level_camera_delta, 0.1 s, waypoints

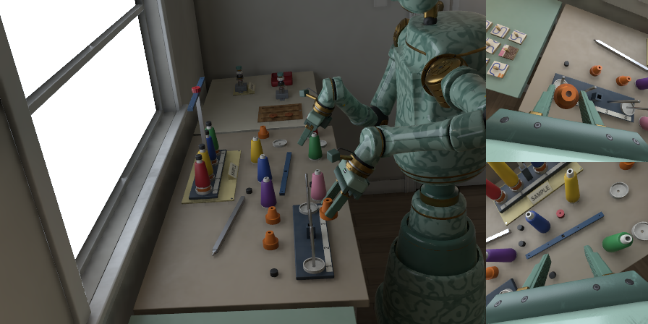R 129 795 1720, -47 86 19, 43 4 90, 64. L 137 747 1184, -60 80 -3, -4 0 100, 45. Base. Camera 936, -5 45 89, 99 11 0

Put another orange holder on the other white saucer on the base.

R473501593501521498500 L506499486499510502492 B500500499
